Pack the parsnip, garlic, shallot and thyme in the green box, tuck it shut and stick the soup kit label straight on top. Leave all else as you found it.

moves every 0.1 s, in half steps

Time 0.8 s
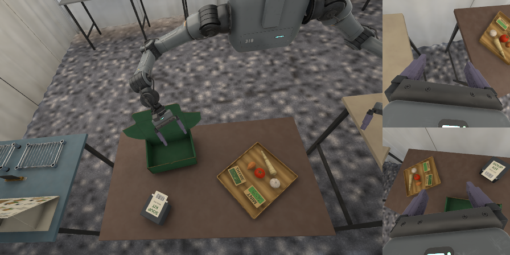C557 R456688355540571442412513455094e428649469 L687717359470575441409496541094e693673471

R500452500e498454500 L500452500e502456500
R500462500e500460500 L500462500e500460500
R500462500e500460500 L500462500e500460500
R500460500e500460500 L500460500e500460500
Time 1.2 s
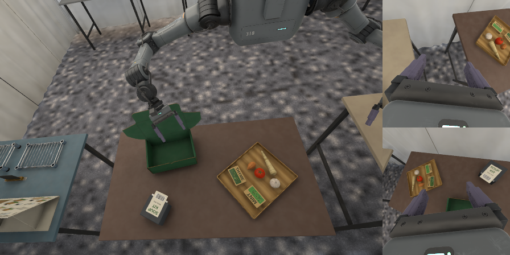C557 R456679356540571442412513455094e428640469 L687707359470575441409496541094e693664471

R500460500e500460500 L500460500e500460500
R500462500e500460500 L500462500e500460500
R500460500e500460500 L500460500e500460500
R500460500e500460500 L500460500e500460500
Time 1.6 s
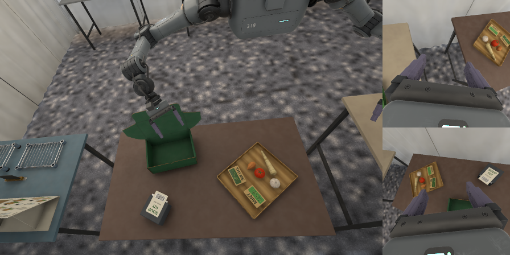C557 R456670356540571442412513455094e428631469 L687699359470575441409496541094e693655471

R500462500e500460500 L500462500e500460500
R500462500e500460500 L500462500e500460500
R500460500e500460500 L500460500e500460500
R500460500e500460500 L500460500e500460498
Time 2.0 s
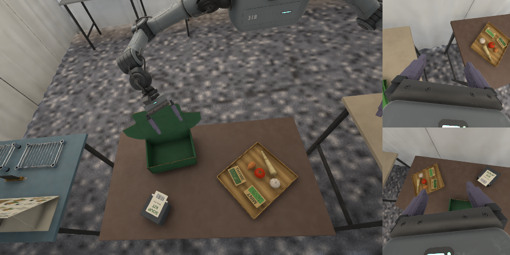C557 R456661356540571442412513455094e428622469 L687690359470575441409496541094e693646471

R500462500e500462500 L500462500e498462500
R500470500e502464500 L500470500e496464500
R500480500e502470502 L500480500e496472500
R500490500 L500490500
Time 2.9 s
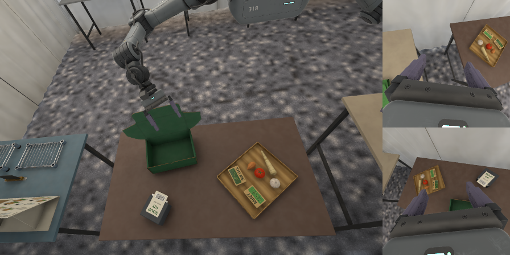C557 R456655356540571442412513455094e428614469 L687684359470575441409496541094e693638471

B502496497
B504489492
B507480487
B511471481
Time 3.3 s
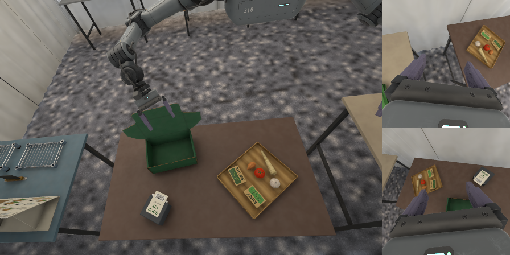C557 R447655357538571441410513458094e423614471 L678684353468575442410496543094e688638467

B514463476
B516457471
B518451467
B520445463
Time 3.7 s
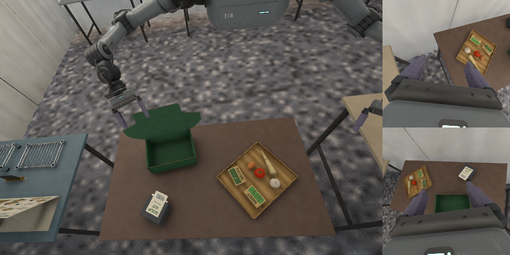C557 R417655361532571437407513466094e405614476 L646684336463575445414496551094e669638450

B521441461
B522438459
B523436457
B523435457
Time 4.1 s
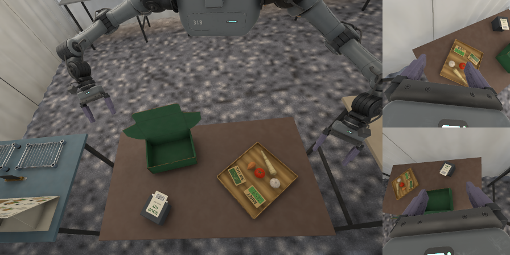C557 R376655372524571434403513478094e380614488 L600684318456575450422496562094e638638428

B522436457
B521438459
B521441461
B520446463
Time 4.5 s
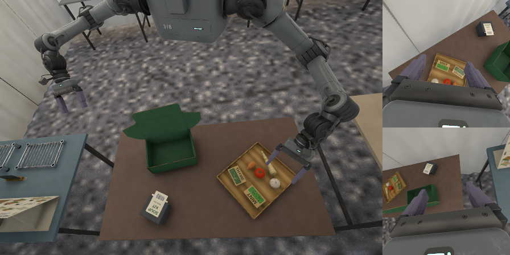C557 R338655388516571431401513490094e356614502 L554684306450575456430496571094e604638411

B518451466
B516457471
B514463476
B511471481
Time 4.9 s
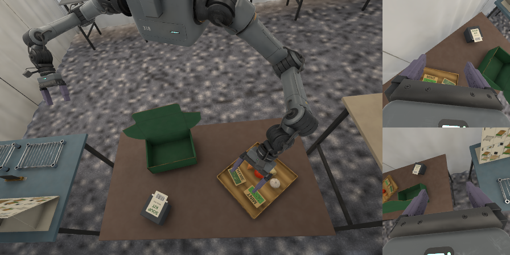C557 R313655401510571430401513499094e340614515 L521684301447575460436496577094e579638400

B507480486
B504488492
hold
hold
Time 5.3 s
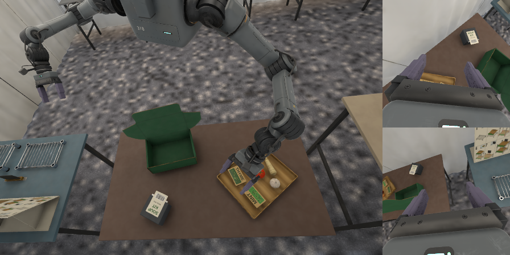C557 R307655405508571430401513501094e335614519 L513684301446575461438496578094e571638398

hold
hold
hold
hold
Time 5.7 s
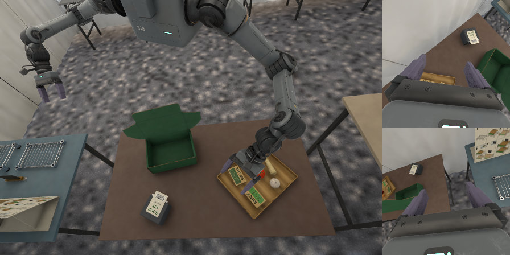C557 R308655405508571430401513501094e335614519 L514684301446575461438496578094e571638398

L487510507500502496460
L469524515501502492460
L450538524501502490460
L436548531501504486500
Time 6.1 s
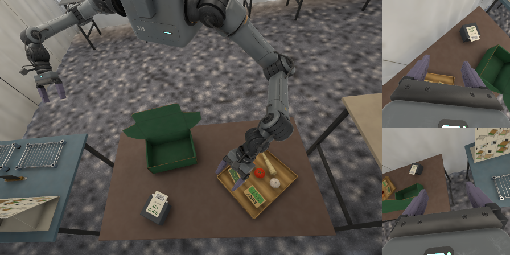C557 R308655405508571430401513501094e335614519 L506690305450578463439499579072e569640398

L427556538503506484465e472528498
L423556538503508486500e466530497
L421554542503510490500e464530499
L421552544504512494500e464530501
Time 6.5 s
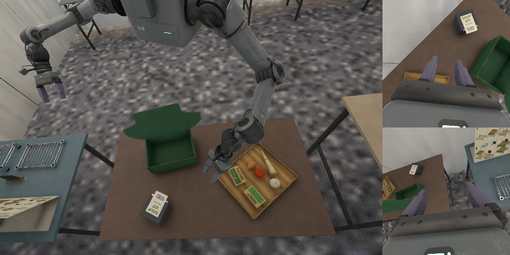C557 R308655405508571430401513501094e335614519 L489703314456584468445503583044e563646398

L419552547506514500500e462530503
L420550549506516504500e462528505
L420548551506516506500e462526503
L420548555508518503500e460526501
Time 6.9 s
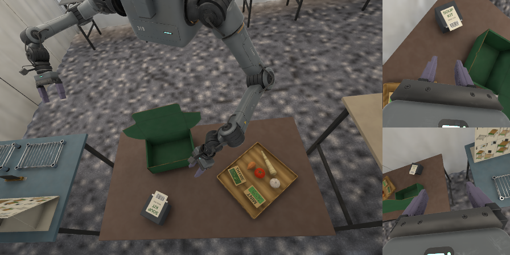C557 R308655405508571430401513501094e335614519 L471714325451584477455498589044e554653399

L422550552508518497500e453524494
L424552550507518489500e449522488
L428556552507518481500e440522483
L432558552506516475500e434522479
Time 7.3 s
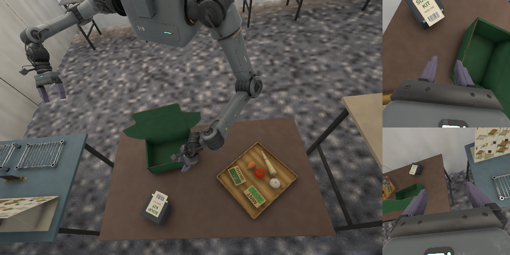C557 R308655405508571430401513501094e335614519 L455726337458590488467497594044e542658396

L434558549506516471500e426520476
L434558547506516469500e416518477
L436556547504514470500e412514479
L441550545504514472500
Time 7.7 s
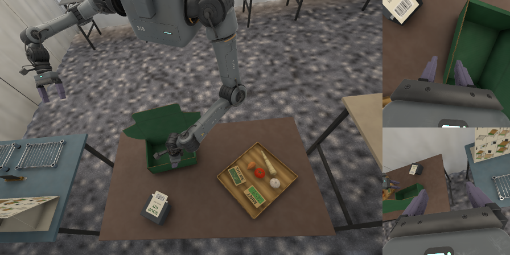C557 R308655405508571430401513501094e335614519 L441739347478597495478500598044e525662392

L457540536504512478500
L470526522503508484500
L485514513
L494504504500500498500
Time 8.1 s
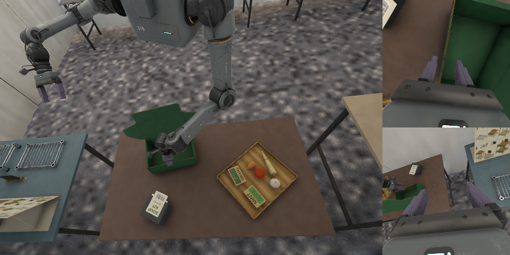C557 R308655405508571430401513501094e335614519 L435744352488599498483500599044e513662389

hold
hold
L500516496
L502536494500500500493e496490476
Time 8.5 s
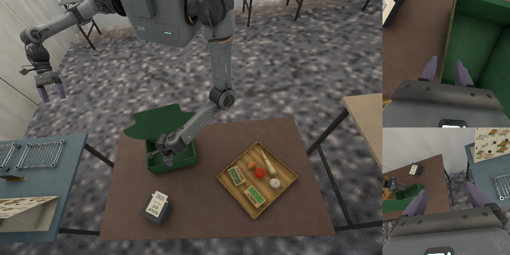C557 R308655405508571430401513501094e335614519 L435746351488599498483500599044e513662388

L502548494
L502554496500498500500e488490477
L500552500e484490477
L500540498500500500493
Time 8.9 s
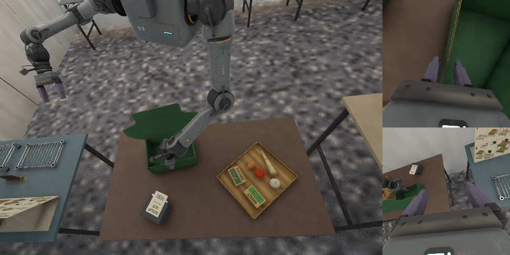C557 R308655405508571430401513501094e335614519 L435757351488599498482500598031e510659383

L500520498
L500506502500500500493
hold
L500500500500500500493
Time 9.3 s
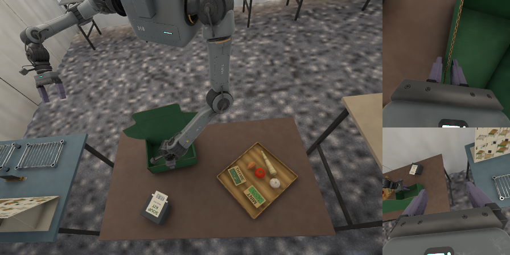C557 R308655405508571430401513501094e335614519 L435759351488599498482500598017e509659382

L500500500
L500500500500500500493
hold
L500500500500500500497
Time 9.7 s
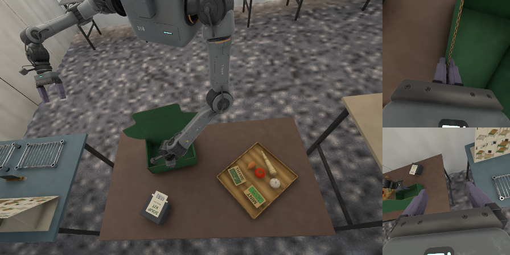C557 R308655405508571430401513501094e335614519 L435759350488599498482500598008e509659382

hold
hold
L506500502500492500500
L512500505500484500497
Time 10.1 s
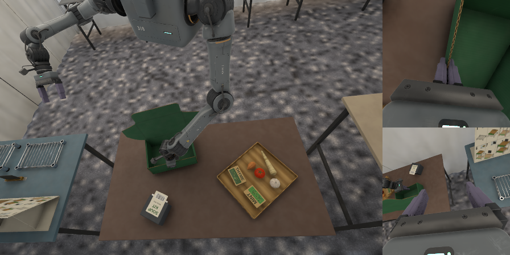C557 R308655405508571430401513501094e335614519 L436759351489599497478500598007e510659382

L521500506500474500504
L527500508500468500500
L529500510500464500500
L529500514500462500500
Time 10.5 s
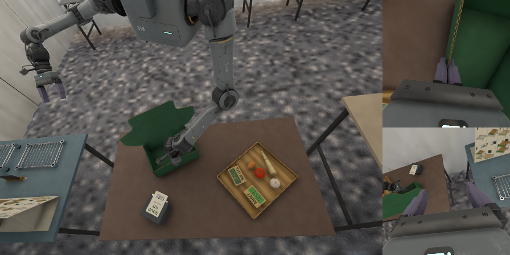C557 R308655405508571430401513501094e335614519 L442759353489599495455500589008e516661387

L527500516500460500500
L528500518500462500500e529510540
L526500520500462500500
L524500522500462500500
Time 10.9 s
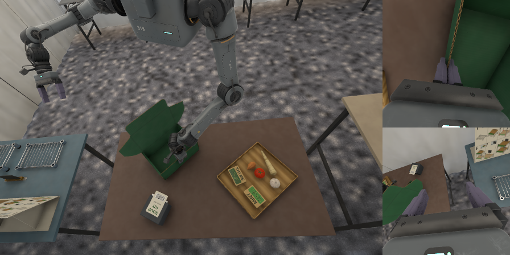C557 R308655405508571430401513501094e335614519 L448759357491599492431500572008e522663395

L522500522500462500500
L522500524500460500500
L518500527500462500500
L516500529500462500500
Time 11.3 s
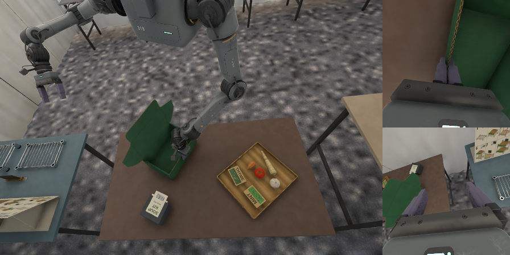C557 R308655405508571430401513501094e335614519 L452759362494599489413500549008e527664402

L514500529500462500500
L513500531500462500500e509504539
L511500531500462500500
L509500531500462500500
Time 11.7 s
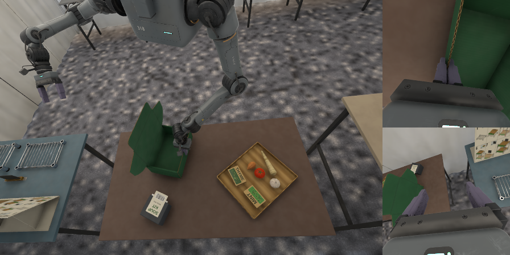C557 R308655405508571430401513501094e335614519 L455759369497599488402500522008e529665410

L506500530500462500500
L503500532500462500500
L501500534500462500500
L499500534500462500500
